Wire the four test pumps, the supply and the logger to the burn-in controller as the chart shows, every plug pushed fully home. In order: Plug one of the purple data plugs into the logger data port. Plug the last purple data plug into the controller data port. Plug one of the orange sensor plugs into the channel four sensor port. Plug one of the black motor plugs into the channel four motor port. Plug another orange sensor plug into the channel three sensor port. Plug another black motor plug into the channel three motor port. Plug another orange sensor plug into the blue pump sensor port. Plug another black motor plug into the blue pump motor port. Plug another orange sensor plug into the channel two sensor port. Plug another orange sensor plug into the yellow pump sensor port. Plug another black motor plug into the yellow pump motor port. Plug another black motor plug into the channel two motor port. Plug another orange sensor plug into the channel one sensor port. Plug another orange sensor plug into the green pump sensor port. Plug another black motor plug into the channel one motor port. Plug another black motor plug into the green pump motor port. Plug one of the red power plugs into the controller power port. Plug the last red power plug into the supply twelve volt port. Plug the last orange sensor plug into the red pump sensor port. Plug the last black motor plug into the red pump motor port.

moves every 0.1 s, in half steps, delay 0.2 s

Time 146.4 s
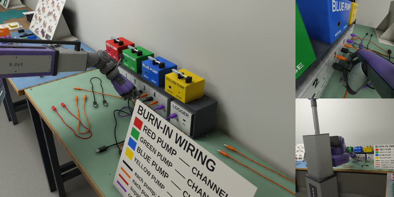C531 R478675542535588532558506419000t519540603i523556603m506533581r492530573l483531564e426623528

Rt500513492m500499496r500499496l500499496
Rt501514491i498488492m500499496r500499496
Rt502515490i501486490m500499496r500499496l500500498
Rm500500496r500500496
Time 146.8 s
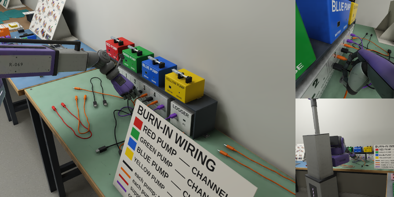C531 R478675542536588532558506419000t517541603i520556603m507532576r492528569l483530559e426623529

R501498498501500503500l500501499
R503498499501502503500m500500497r500500497
hold
R504498502502504501500
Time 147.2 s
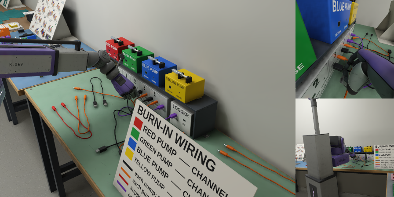C531 R478675542535588532558507419000t517541603i520555603m507532572r492528566l483531557e426623529

R505500504504504502500
hold
R505500503504502502500
R507500503
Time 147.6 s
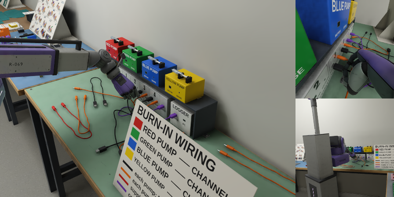C531 R479675542535588533556509417000t516541603i520555603m507532570r492528565l483531557e427622529

R509500504504502502500
R508500506502504501500
R510500507502504501500
R510500507501502503500
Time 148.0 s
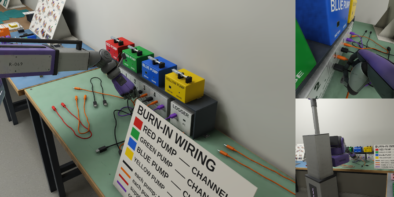C531 R479675543535587534554511417000t515541603i520555602m507532570r492528565l483531557e428622529

R510500507
R510500507
hold
R509500504
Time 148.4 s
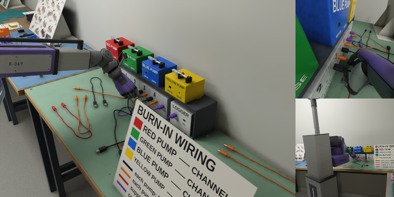C531 R480675543534588534553512416000t515541603i520555602m507532570r492528565l483531557e429622530

R511502505
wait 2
R502500501496494498500
R496498498493490497500m500501500
R496498498495492497500t504509494i502492495m500500503r500501501l500500502
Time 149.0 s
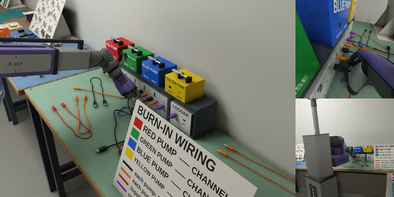C531 R480675543535588534553512416000t515541603i520555602m507532570r492528565l483531557e429622530

Rt502497499i499503500m500502510r500500503l500501508
Rt501489502i498511503m500501512r500502508l499501509
Rt500488502i498512503m500504512l499501511
R499498497t501491501r499501504l500501507
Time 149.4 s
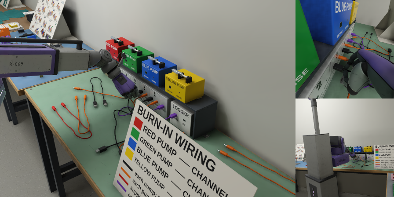C531 R479674543535588533556508418000t516540603i519556602m507532574r492528567l483531559e427622530

Ri500503501m500501503r499501503
Rm499501502r499501503l501501502
Rr500501503
Rm500501501
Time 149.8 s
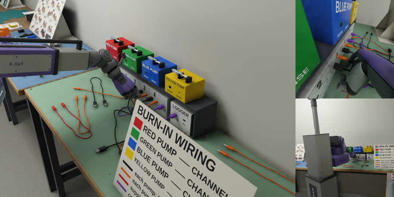C531 R479674543535588533557508418008t518528604i518567605m506536586r491531576l481532569e427622530

Rt500501500
Ri499500500
Rl500500501
hold
Ri500500499
R497496496
R487480485
R482464469500496500500
R497462441500486500500
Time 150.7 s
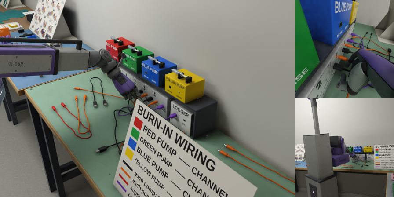C531 R479674543535588533557508418008t518529604i518567605m507537587r492531578l481532571e427622530

R524472416499476502500i500499500
R552486401499470502500t500502499i500498500m500500499r500500499l501500500
R567498401502468501500t499500500i500500501m499500500
R572502399500466500500
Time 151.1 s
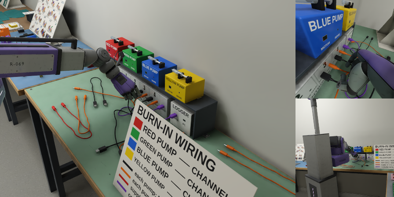C531 R480668531530588536565509425007t518529604i518566605m507537587r492531578l481532571e426617517

R572502397501468498500
R567500397499470497500
R565500396500470496500m501500500
R567500397498470495500
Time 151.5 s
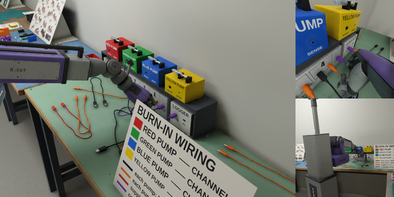C531 R496668509520588543582509443007t517529604i518567605m506536587r492531578l482532570e440616489

R570502396498472495500
R572504401497472492500
R574506405497472492500i500499499
R574510409497474492500
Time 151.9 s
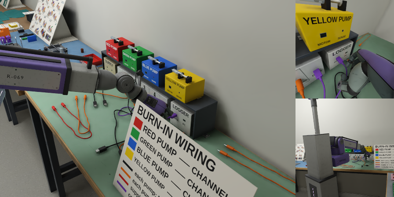C531 R507669492514588545591507459007t517529604i518567605m507537587r492531578l482532570e449617473

R570516418497476492500
R553524439499482493500
R533528463498488495500
R512520484
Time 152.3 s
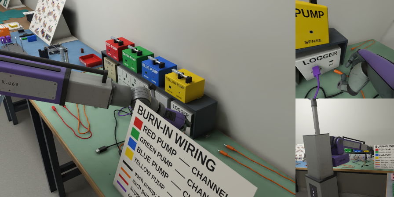C531 R522672475511588546597501475007t517529604i518566605m507536587r492531578l482532570e463621454

hold
hold
R498498499
hold
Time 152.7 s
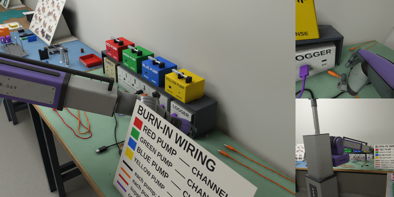C531 R525675472510588546598500479007t517529604i518566605m507536587r492531578l482532570e468625449

R500502504500504500500
R502510514500508500500
R505520527500516500500
R508530539500522500500
R507534537500522500500
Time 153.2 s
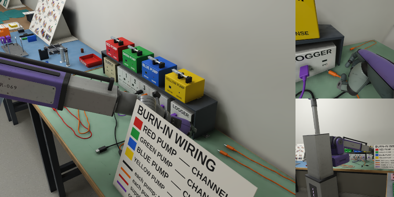C531 R525676473511588546597500476007t517529604i518566605m507536587r492531578l482532570e468626451

R504538529500516500500
R502538514500510500500
R500532504
R500520500
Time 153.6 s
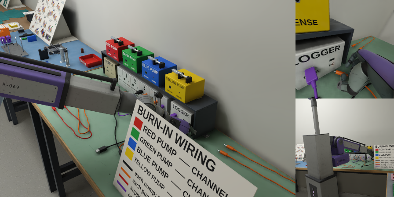C531 R527683480517588544593500464007t517529604i518566605m507536587r492531578l482532570e468632460

R498508499
Ri500500501
Rt500503501i500497501
Rt500504500i500496500
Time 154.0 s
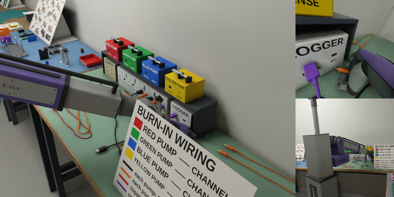C531 R527687480518588543592500462007t517529603i518566604m507536587r492531578l482532570e468635462

hold
Rt500504500i501496500
Ri501496500
Ri500496500
Rt499503501i500496500
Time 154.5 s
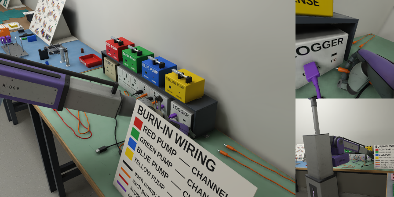C531 R527687480518588543592500462002t518533603i519562604m507536587r492531578l482532570e468635462

Rt499503501i499500500
Rt499500500i500499499
Rt500504498i501495497m500499498r500499498l501500499
Rt500507496i502491495m500498496r500499496l501499496
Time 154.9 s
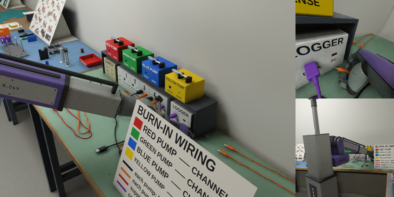C531 R527687480518588543592500462000t518535604i519559604m507536587r492531578l482532570e468635462

Rt500508496i502491495m500498496r500499496l502499496
Rt500508496m500498496r500499496l502499496
R501504498t500508496m500498496r500499496l502500496
Rm500499496r500499496l501499496
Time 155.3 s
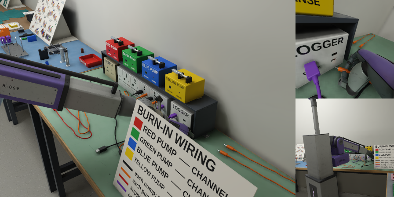C531 R527687480518588543592500462000t519536603i520557603m507535583r492530575l483531567e468635462

Rm500499496r500499496l501499496
Rm500499496r500499496l500500497
Rm500499496r500499496l500500498
Rm500499496r500499496l500500498
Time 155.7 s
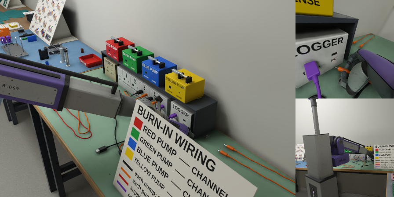C531 R526687480518588543592500462000t519536604i520557603m507533578r492529570l484530561e468635462

R501500498m500499496r500500496l500501498
R495482491
R485458486500502500500m500500497r500500497l500501499
R460434492501508503500t500506495i501493496m500501498r500500497
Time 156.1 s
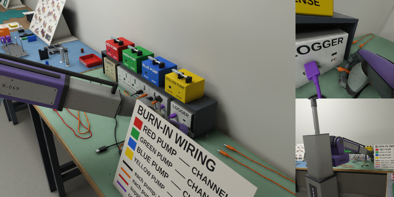C531 R526687480518588543592500462000t519536604i520557603m507532573r492528566l483531558e468635462

R437422506501514503500t500504497i500496498m500501498
R424426530501520503500t500503497m500501500r500501498
R419436554501526503500t500504497i500495498
R422444571500530504500t500505496i501494497
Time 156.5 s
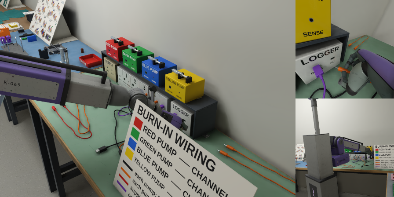C531 R518675480520588542590501456000t519536604i520557603m507532570r492528564l483531557e461626462

R427444578500530504500t500506496i501493496
R434442583501530503500t500507495i501492495m500500499
R436440583502530501500t500508495i502491495
R434440582502532501500
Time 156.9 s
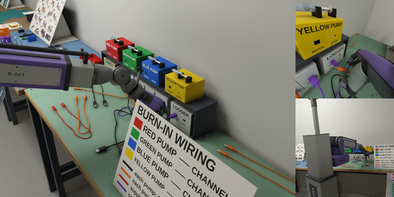C531 R503663494526589538579503439000t518537604i519557603m507533571r492529564l483531557e445614477

R433440581501532503500
R441444582501532503500t500508494
R455452580504528502500
R483468567504520502500
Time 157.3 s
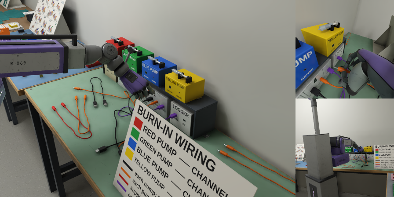C531 R491652509533589532564504423000t518536605i522556603m507533570r492529564l483531557e434605496

R509484546
R516494523
Rt501505495i498496497l501500500
R500498500500500500500t501503497i498498499
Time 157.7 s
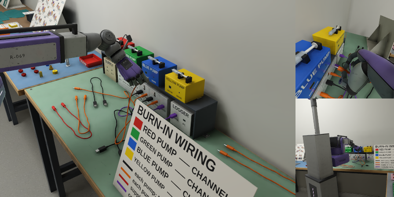C531 R489646522536589529554505416000t518537605i522556603m507533570r492529564l483531557e433599512

Rm500500501r499500500l501500501
Rm500500502l501500502
hold
hold
